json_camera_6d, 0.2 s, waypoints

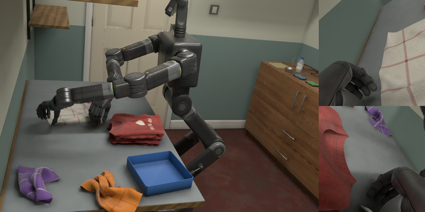R -287 72 1652, -20 95 25, -39 15 -91, 37, tips 15 21 125, 21 72 125, 4 72 125, -12 73 122, -28 74 109. L -510 63 1576, -28 81 51, 67 54 -50, 36, tips 15 -21 124, 21 -72 125, 4 -72 125, -12 -73 121, -27 -75 109. Base. Camera 784, 13 -91 -40
{"right": {"position": [-0.287, 0.072, 1.652], "rotation": [0.900, 0.280, -0.335, -0.387, 0.154, -0.909], "gripper": 0.037, "thumb": [0.015, 0.021, 0.125], "index": [0.021, 0.072, 0.125], "middle": [0.004, 0.072, 0.125], "ring": [-0.012, 0.073, 0.122], "little": [-0.028, 0.074, 0.109]}, "left": {"position": [-0.510, 0.063, 1.576], "rotation": [0.684, -0.207, 0.699, 0.675, 0.543, -0.500], "gripper": 0.036, "thumb": [0.015, -0.021, 0.124], "index": [0.021, -0.072, 0.125], "middle": [0.004, -0.072, 0.125], "ring": [-0.012, -0.073, 0.121], "little": [-0.027, -0.075, 0.109]}, "base": [0.000, 0.000, 0.000]}

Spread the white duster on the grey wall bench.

{"right": {"position": [-0.285, 0.067, 1.650], "rotation": [0.900, 0.280, -0.335, -0.387, 0.153, -0.909], "gripper": 0.037, "thumb": [0.015, 0.021, 0.125], "index": [0.021, 0.072, 0.125], "middle": [0.004, 0.072, 0.125], "ring": [-0.013, 0.073, 0.122], "little": [-0.028, 0.074, 0.109]}, "left": {"position": [-0.510, 0.063, 1.576], "rotation": [0.684, -0.207, 0.699, 0.675, 0.543, -0.499], "gripper": 0.037, "thumb": [0.015, -0.020, 0.124], "index": [0.021, -0.073, 0.125], "middle": [0.004, -0.072, 0.125], "ring": [-0.012, -0.073, 0.121], "little": [-0.027, -0.075, 0.109]}, "base": [0.000, 0.000, 0.000]}
